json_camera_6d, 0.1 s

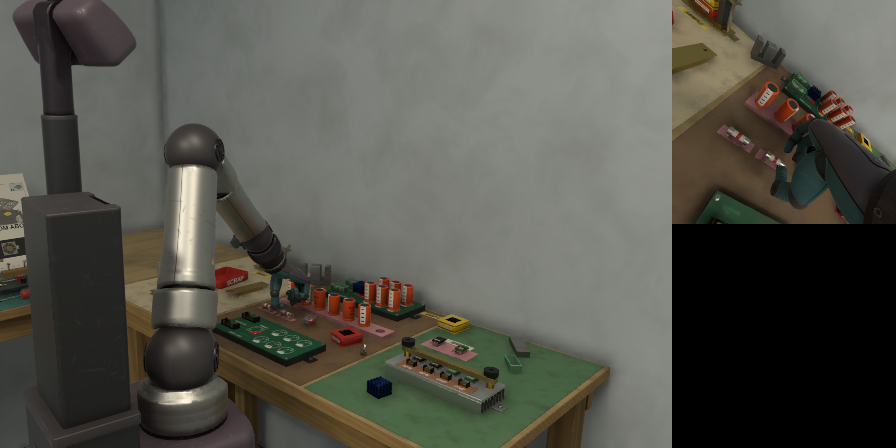R -118 207 1552, -2 98 22, 68 -14 71, 11, tips 17 28 107, 18 65 108, 6 44 74, -10 40 66, -21 39 59. Base. Camera 574, 2 -98 -22
{"arm": {"position": [-0.118, 0.207, 1.552], "rotation": [-0.728, -0.167, 0.665, 0.685, -0.144, 0.714], "gripper": 0.011, "thumb": [0.017, 0.028, 0.107], "index": [0.018, 0.065, 0.108], "middle": [0.006, 0.044, 0.074], "ring": [-0.010, 0.040, 0.066], "little": [-0.021, 0.039, 0.059]}, "base": [0.000, 0.000, 0.000]}

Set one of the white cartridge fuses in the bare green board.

{"arm": {"position": [-0.117, 0.212, 1.558], "rotation": [-0.728, -0.167, 0.665, 0.685, -0.144, 0.714], "gripper": 0.011, "thumb": [0.018, 0.028, 0.107], "index": [0.018, 0.065, 0.108], "middle": [0.006, 0.044, 0.074], "ring": [-0.010, 0.040, 0.066], "little": [-0.021, 0.039, 0.059]}, "base": [0.000, 0.000, 0.000]}
